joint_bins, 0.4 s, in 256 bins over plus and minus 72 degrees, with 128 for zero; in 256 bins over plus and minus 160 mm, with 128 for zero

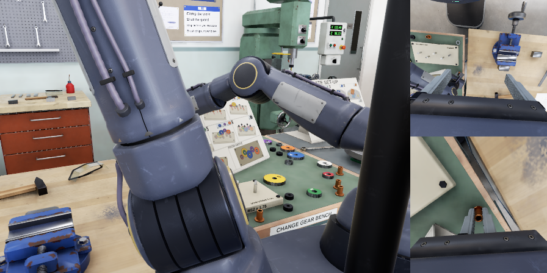R joints -24 80 1 43 -21 67 61, 607 62 19, 0 0 -100, 47 88 0, 15. L joints -21 9 1 78 -19 100 20, 402 194 417, 0 0 -100, 0 100 0, 110. Torso joints 577. Base. Camera -228 328 449, 86 -43 -29, -45 -90 1

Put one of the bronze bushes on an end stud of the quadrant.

125 112 128 146 129 127 130 0 128 128 128 128 128 128 128 255 128 128 128 128
